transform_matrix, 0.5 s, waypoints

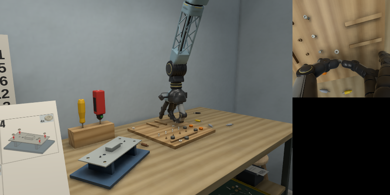R 628 -498 35, 0 0 -100, 77 -64 0, 6, tips 0 -18 158, 30 112 166, 0 11 160, -30 116 164. Camera 296 537 349, 43 -89 -17, -90 -43 -2
matrix: 0.643 0.766 0.000 0.628 0.766 -0.643 -0.002 -0.498 -0.001 0.001 -1.000 0.035; gripper: 0.006; thumb: 0.000 -0.018 0.158; index: 0.030 0.112 0.166; middle: 0.000 0.011 0.160; ring: -0.030 0.116 0.164

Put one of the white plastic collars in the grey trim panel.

matrix: 0.566 0.824 -0.001 0.636 0.824 -0.566 0.001 -0.433 0.001 -0.002 -1.000 0.100; gripper: 0.000; thumb: 0.000 -0.017 0.158; index: 0.030 0.110 0.167; middle: 0.000 0.007 0.158; ring: -0.030 0.111 0.167
